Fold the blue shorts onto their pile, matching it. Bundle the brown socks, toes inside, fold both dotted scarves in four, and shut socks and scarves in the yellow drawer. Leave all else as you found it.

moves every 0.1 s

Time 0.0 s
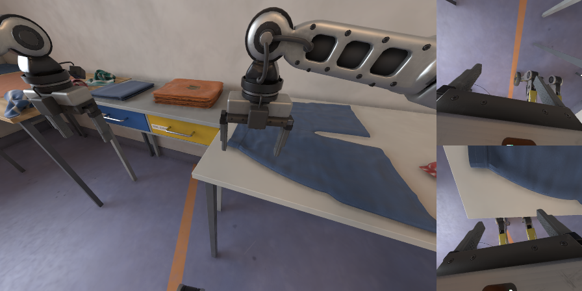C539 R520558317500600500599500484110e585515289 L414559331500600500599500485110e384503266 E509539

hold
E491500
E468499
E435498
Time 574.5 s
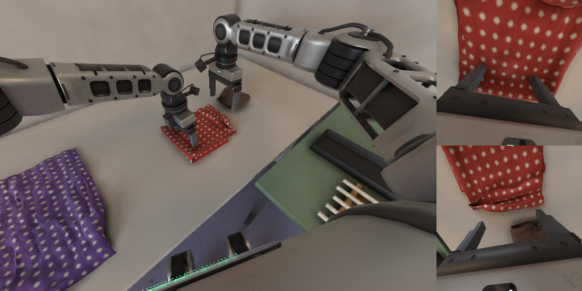C551 R506585370497600496433501575106e562530324 L471601339504600503567500426095e422525287 E483552

L470500475
L480500483
hold
hold
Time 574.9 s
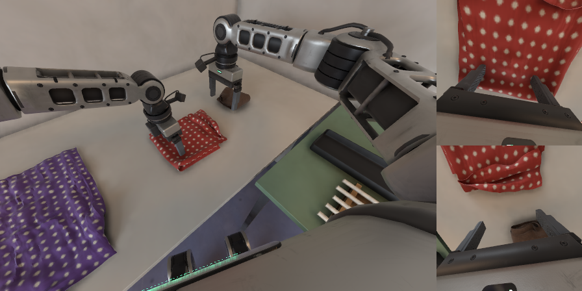C551 R506585370497600496433501575106e562530324 L463601332504600504567500426095e412523282 E483552

hold
hold
hold
R498500498
R494500495499500501500
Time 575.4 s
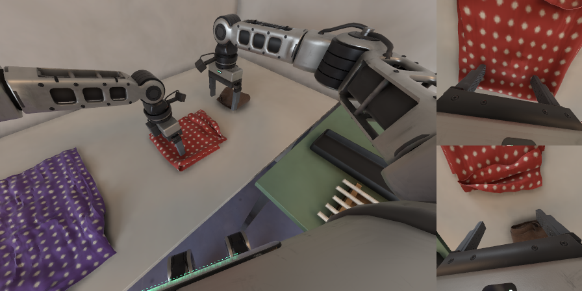C551 R505585369497600496433501575106e562530324 L463601332504600503567500426095e412523282 E483552

R490500492499500502500
R487501490498500502500
R485501488498501503500e496500501
R483501488497501503500e497499499
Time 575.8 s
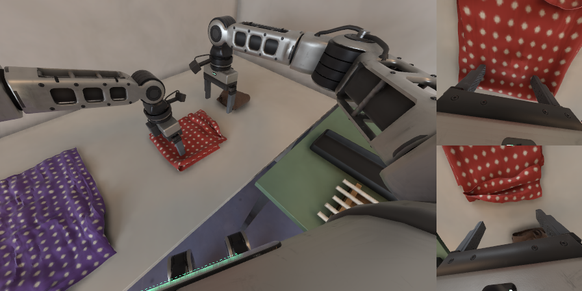C551 R501585366494600494433501575106e561531324 L463602332504600503567500426095e412523282 E483552

R483501487497500503500
R484502487497500503500
R484501487497501503500
R484501488497501503500
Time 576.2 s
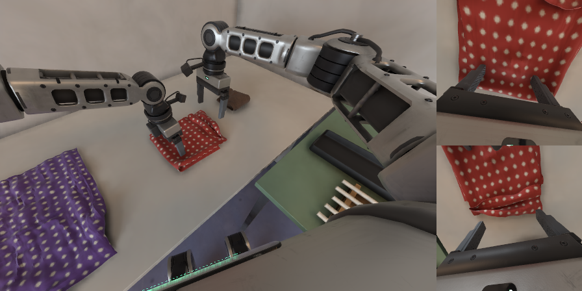C551 R493586360489599489434501575106e558533324 L463602332504600503567500426095e412524282 E483552

R483501488498500503500
R484502488498500503500
R484504487497500503500
R483506486497500503500
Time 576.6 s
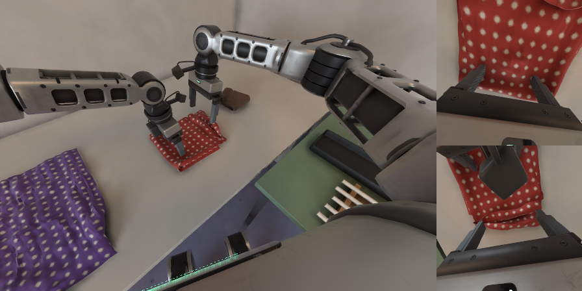C551 R486587354485598486434501576106e556535324 L463602332504600503567500426095e412524282 E483552

R483508486497500503500
R484510487498500504500
R486512489498500503500
R489512492497500503500e495504500
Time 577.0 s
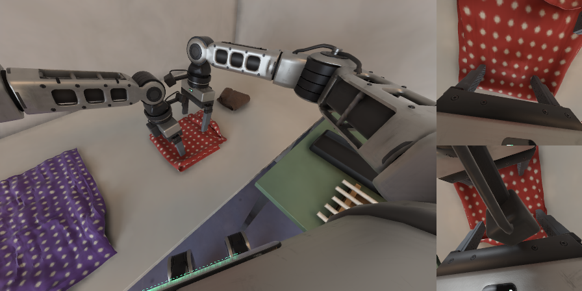C551 R479591349480596482434500576106e553538324 L463602332504600503567500426095e412524282 E483552

R493514495e498506499
R497516497e499508499
R498516498
R499515500
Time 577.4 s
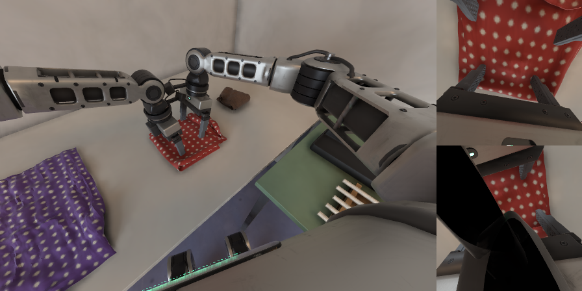C551 R477597347478596480434501576106e552540323 L463601332504600503567500426095e412523282 E483552

R500512500
R500509500
hold
R500501500
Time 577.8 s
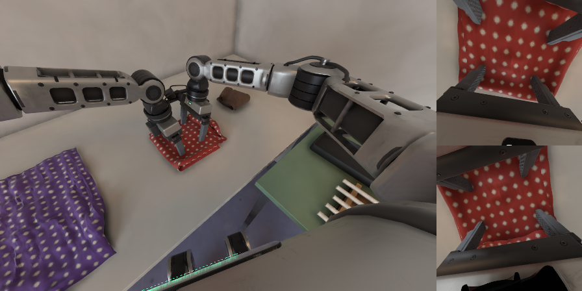C551 R477601347478596481434501576106e552542323 L463601332504600503567500426095e412523282 E483552

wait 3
L500501500
hold
L500502500
R501500501
L500503500
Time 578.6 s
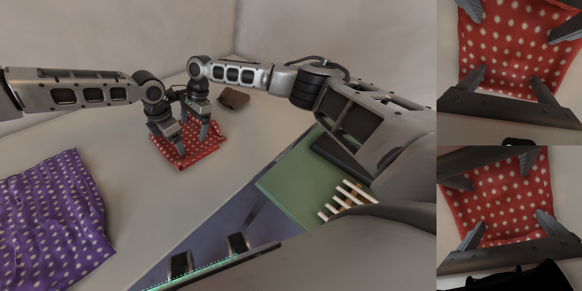C551 R477601347478596481434500576106e552542323 L463602332504600503567500426095e412523282 E483552

R502500502
R502500502
R503500503
R503500503
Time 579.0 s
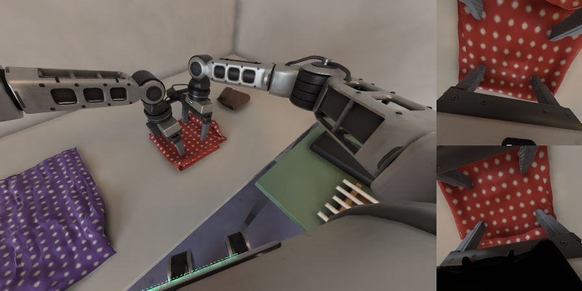C551 R478601348478596481434500576106e552542323 L463602332504600504567500426095e412523282 E483552

R504500504
R505500504
R507501505
R507501506
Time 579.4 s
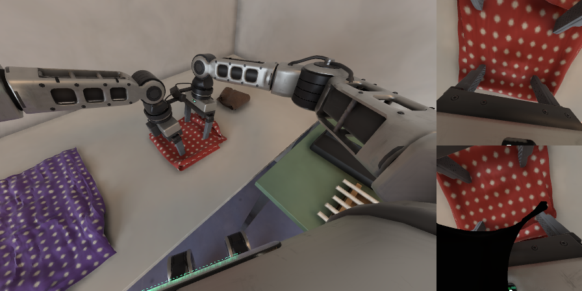C551 R481601350478596481434500576106e554542323 L463602332504600504567500426095e412523282 E483552

R508500507
R509500508
R510501509
R510501509
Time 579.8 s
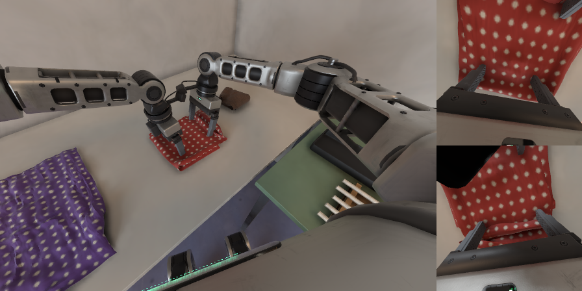C551 R484601353478596481434500576106e555542323 L463602332504600504567500426095e412523282 E483552

R510501509
R511500510
R512500511
R513501511
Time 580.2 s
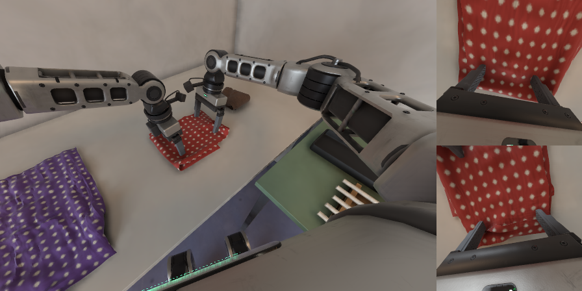C551 R489601358478596481435500576106e557542323 L463602332504600504567500426095e412523282 E483552

R512501510
R510501509
R507501507
R505501504
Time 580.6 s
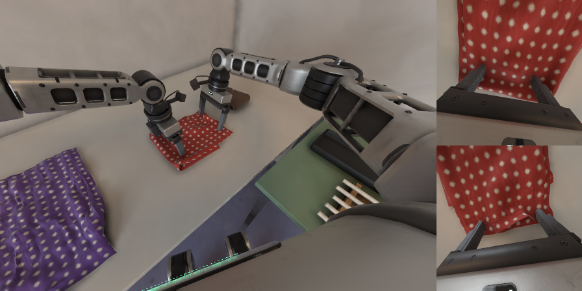C551 R493601361478596481434500575106e558542323 L463602332504600504567500426095e412523282 E483552

R503500502
hold
R500500501
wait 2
R500501500501500499500
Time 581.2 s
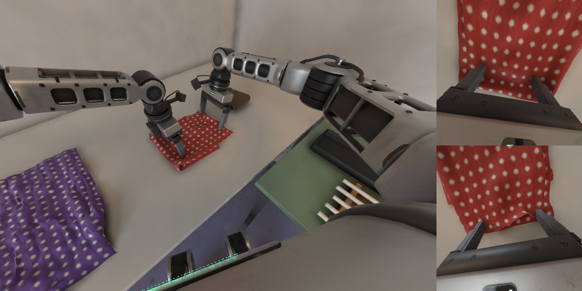C551 R494601361478596481434500576106e558542323 L463602332504600504567500426095e412523282 E483552

L500503500500500499500
R500501501503500497500
R500502501504500496500e499494501 L500502500500500499500
R499502500504500495500 L499502499501501498500
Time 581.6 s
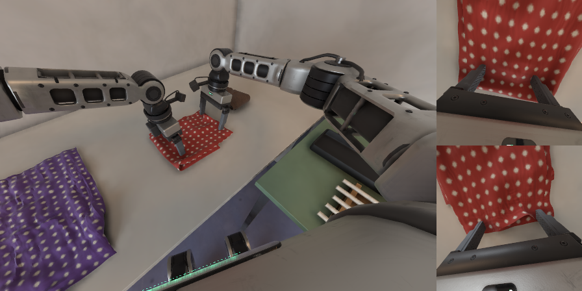C551 R494601361482597485434500576107e558541323 L463602332504600504567500426095e412523282 E483552

R499502499504500494500
R498502498504500495500 L500502500501500498500
R497502498503500497500
R495502496 L500502500501500498500
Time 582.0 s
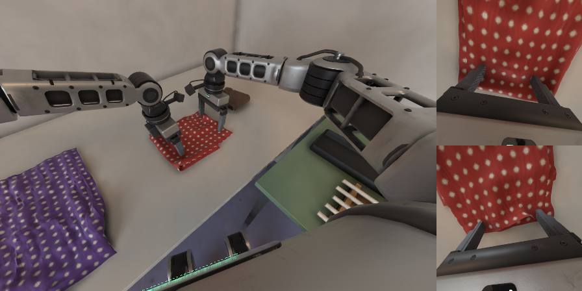C551 R493602361489599490435500576106e557540323 L463602332506600506567500426095e410524281 E483552

R493501494
R492501493 L500502500501500498500
R491501492
R490501491 L500502499501500498500
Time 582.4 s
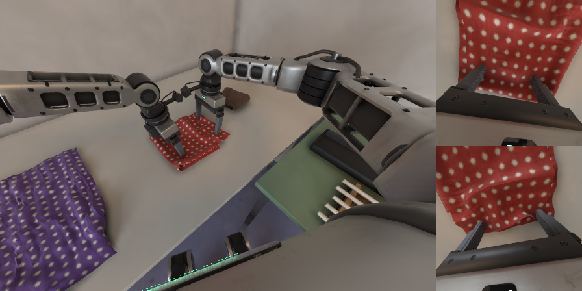C551 R490602358489599490435500576106e556540323 L463602332508599508567500426095e409524281 E483552

R489501491
R489501492 L500502500501500498500
R489501492
R490501491 L500502500500500498500
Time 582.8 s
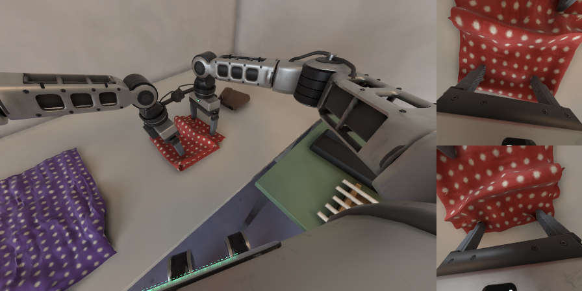C551 R486602355489599490435500576106e554540323 L463602332510599509567500426095e407524280 E483552

R491501492
R491501493 L500503500500500499500
R490501492
R490501492
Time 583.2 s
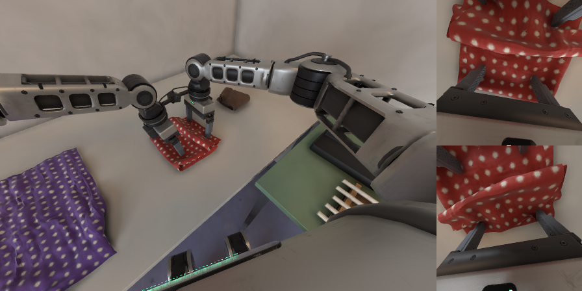C551 R482602351489599490435500576106e552541323 L463602332511599510567500426095e407524280 E483552

R491501493
R492500494
R494500495
R497501498
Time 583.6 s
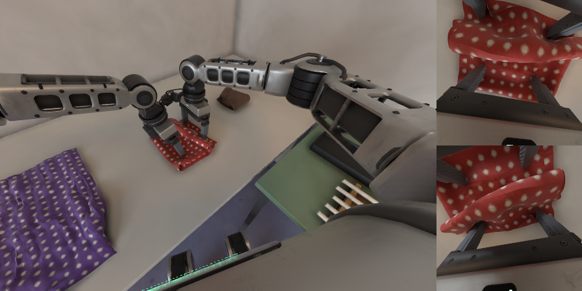C551 R479602348489599490435500576106e550541323 L463602332511599510567500426095e407524280 E483552

R499502500
hold
R500503500
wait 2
R499504500
hold
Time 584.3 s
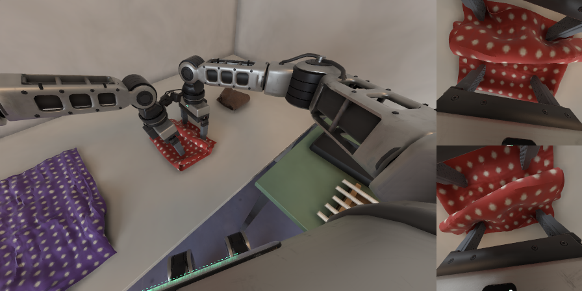C551 R478602348489599490435500576106e549541323 L463602332511599510567500426095e407524280 E483552

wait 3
L500502500
hold
L499501499
L499500499e499496499
L499499499
hold
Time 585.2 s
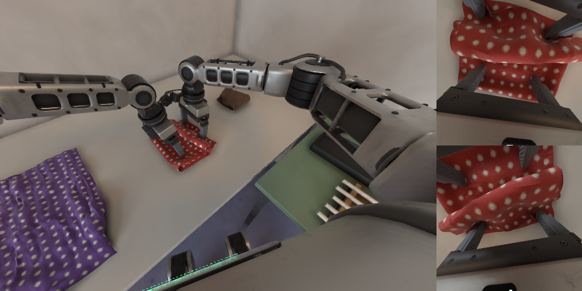C551 R478602348489599490435500576106e549541323 L462601332511599510567499426095e407523279 E483552

L498500499
L496500498
L495500497499500501500
L495500496
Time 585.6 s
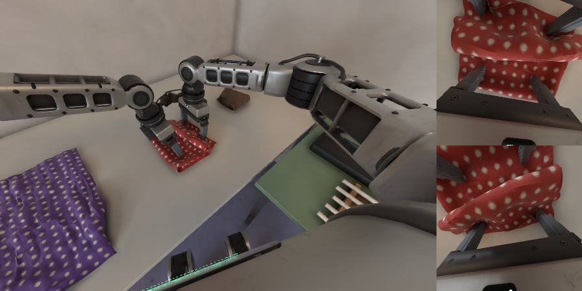C551 R478602348489599490435500576106e549541323 L461601331511599509567499426095e406523279 E483552

L494501495
L493501494
L492500494500500501500
L491500493
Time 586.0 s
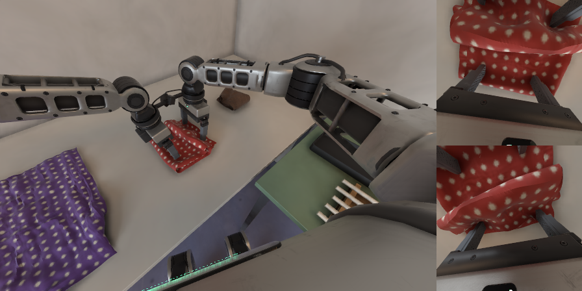C551 R478602348489599490435500576106e549541323 L458601328510599509567500426095e403522277 E483552

L491501493499500501500
L493501494
L495500496
L496500498
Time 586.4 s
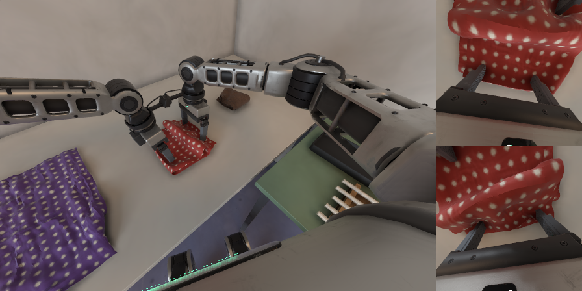C551 R478602348489599490435500576106e549541323 L455601325509599508567500426095e400522275 E483552

L498500499
hold
hold
L499501500
L498501499
